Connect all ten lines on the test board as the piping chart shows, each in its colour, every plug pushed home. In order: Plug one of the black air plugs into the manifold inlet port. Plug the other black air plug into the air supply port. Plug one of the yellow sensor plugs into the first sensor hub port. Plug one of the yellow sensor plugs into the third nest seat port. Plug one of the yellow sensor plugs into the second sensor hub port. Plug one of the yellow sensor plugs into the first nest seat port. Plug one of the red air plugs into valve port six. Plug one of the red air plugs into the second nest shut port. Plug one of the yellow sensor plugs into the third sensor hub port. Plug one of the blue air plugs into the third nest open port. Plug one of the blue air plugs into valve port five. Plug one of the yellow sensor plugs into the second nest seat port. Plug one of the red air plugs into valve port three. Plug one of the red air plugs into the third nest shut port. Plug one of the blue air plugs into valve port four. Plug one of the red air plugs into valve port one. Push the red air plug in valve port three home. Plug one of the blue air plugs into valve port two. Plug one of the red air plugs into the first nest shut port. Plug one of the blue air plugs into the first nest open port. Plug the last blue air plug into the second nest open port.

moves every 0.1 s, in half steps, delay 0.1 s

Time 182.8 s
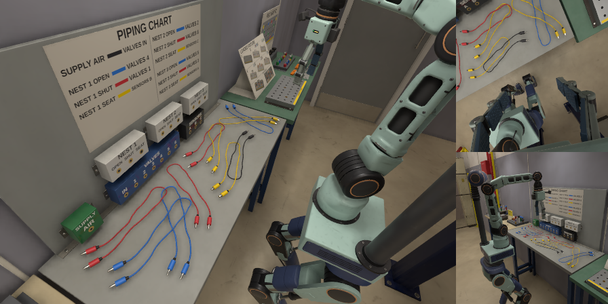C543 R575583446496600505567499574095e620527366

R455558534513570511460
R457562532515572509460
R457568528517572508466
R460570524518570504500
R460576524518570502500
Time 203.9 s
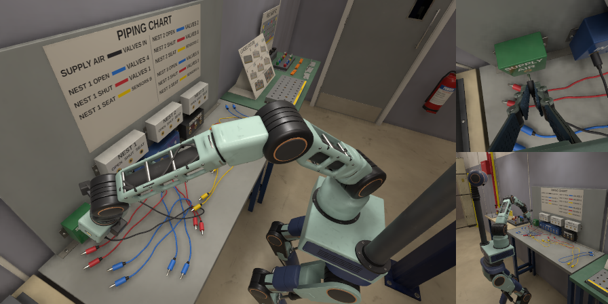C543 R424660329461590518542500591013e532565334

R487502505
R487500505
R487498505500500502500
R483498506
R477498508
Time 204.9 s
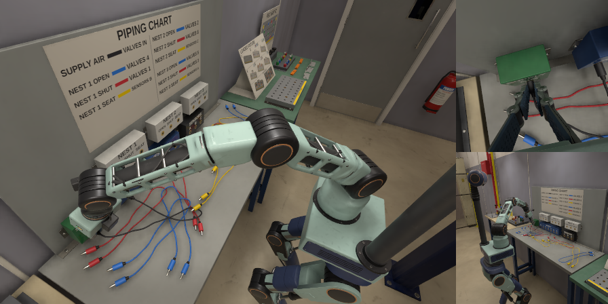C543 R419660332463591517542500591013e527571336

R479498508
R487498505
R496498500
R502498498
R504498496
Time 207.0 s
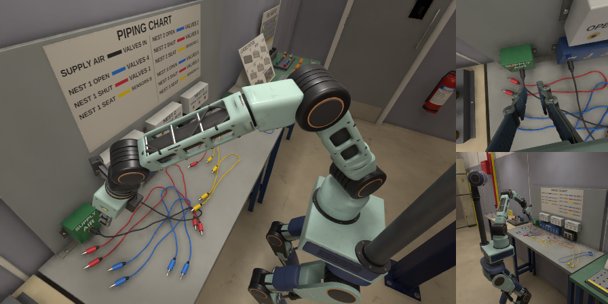C543 R434643333459590514533501594024e546547341

R572486585500458498500
R572496591500456498500
R569502597500454498500
R565506597500452498500
R561508596498452496500
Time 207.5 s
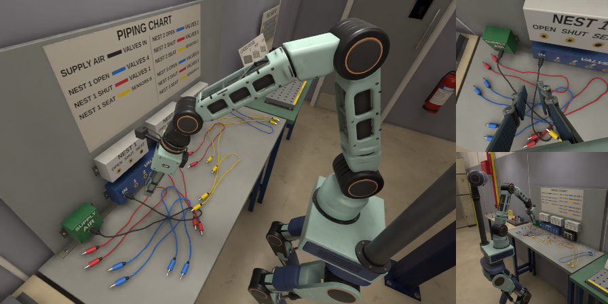C543 R457638359456590496490499600025e565533363

R561514598500452496500
R559516598500452498500
R557518596500452500500
R557522602500452500500
R555524600500454498500
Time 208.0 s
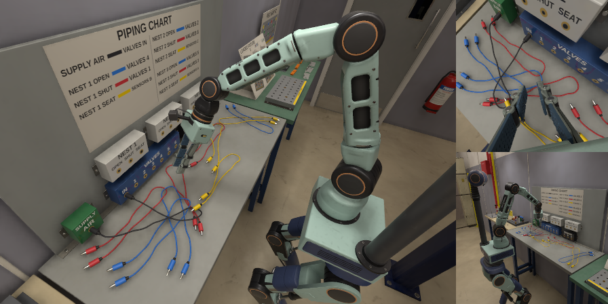C543 R474641386463590478447499585024e573533382

R555528598500456498500
R553530597500458500500
R549530595500462500500
R542530584500468498500
R536528568502476498500
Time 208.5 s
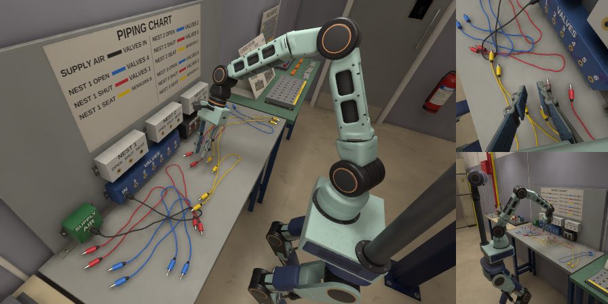C543 R489649413475590465418499557025e573541401

R527524553502482500500
R519518536500490500500
R513518527
R506516517502498500500
R503510508
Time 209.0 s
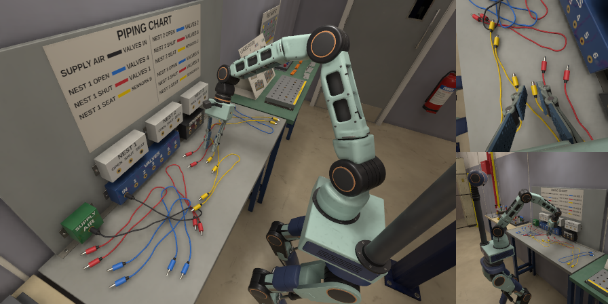C543 R496654426481590462411500545025e573548411

hold
hold
hold
R500520496500506500500
R501538494500508500500
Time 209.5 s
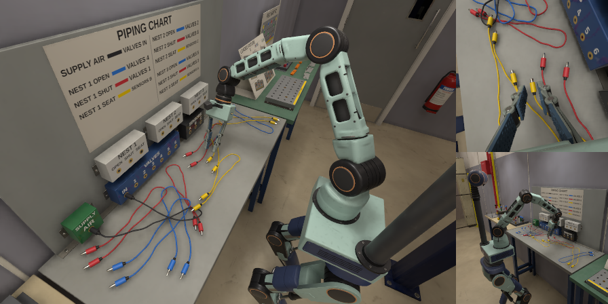C543 R496656428481591463410499544024e573548411

R501546494500506500500
R500540498500504500500
R502534498
R500526500
R500516500502502500500
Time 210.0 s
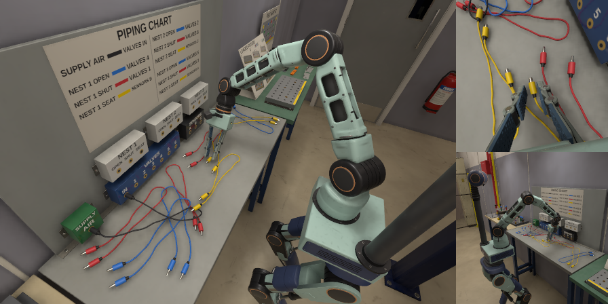C543 R496666427479591463413500548024e571551414

R500510500
hold
R500502500
R500502500500500500476
hold
hold
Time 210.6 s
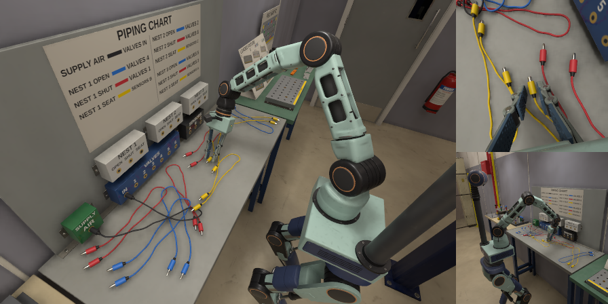C543 R496669427479591464413499549024e570552415

hold
hold
hold
hold
hold
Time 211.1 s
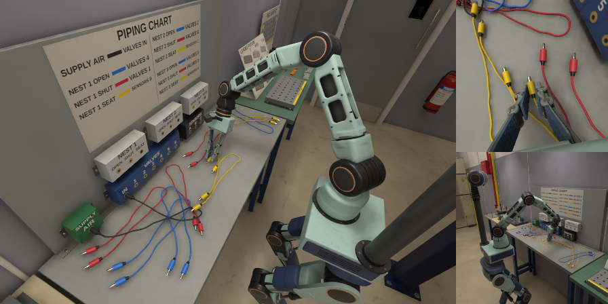C543 R497669427479591464413499549013e570552415

R500486500
R500470500
R500456504500504500500
R497450508500510500500
R496452518498528500500
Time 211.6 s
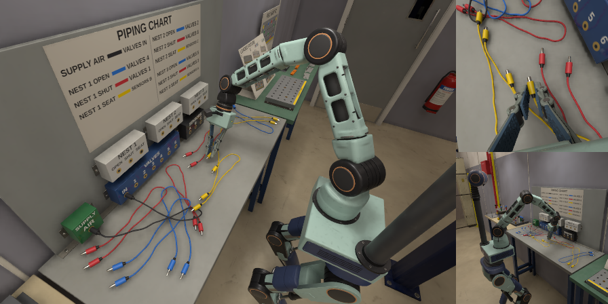C543 R496662427478591465414499551013e572549413

R494458526498546500500
R491460535500562500500
R486462539500570500500
R484468543500574500500
R482476546502576500500
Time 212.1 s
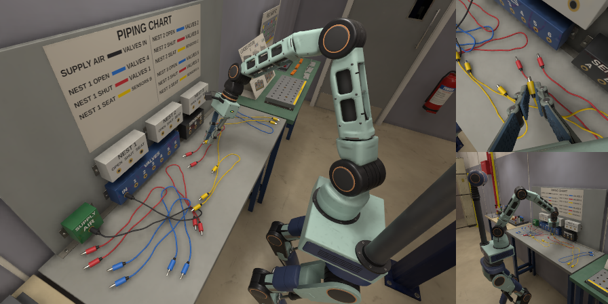C543 R494652434464591477445499584013e577541404

R477488548502578500500
R476500546500576500500
R472514542500570502500
R473524536502560502500
R477530526502546500500
